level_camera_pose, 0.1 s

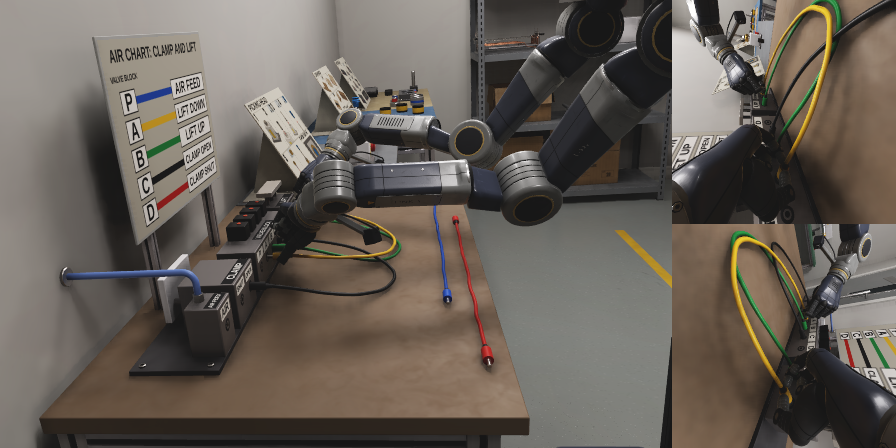R -106 393 1256, -60 80 5, -13 -4 -99, 3, tips 17 34 106, 19 58 108, 7 45 63, -10 44 55, -22 42 51. L -137 392 995, -66 75 9, -8 4 -100, 3, tips 17 -34 106, 19 -58 108, 6 -45 63, -11 -43 55, -22 -42 50. Base. Camera 1282, -3 32 95, 100 9 0
R474598564440580505487496401003t500500500i500500500m500500500r500500500l500500500 L466598499434575509492504400003t500500500i500500500m500500500r500500500l500500500 B500500500

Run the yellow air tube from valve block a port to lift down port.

R473598564440580505487496401000t501507497i501492496m500500499l500500501 L465598499434575509492504400000t501492496i501509494r500499500
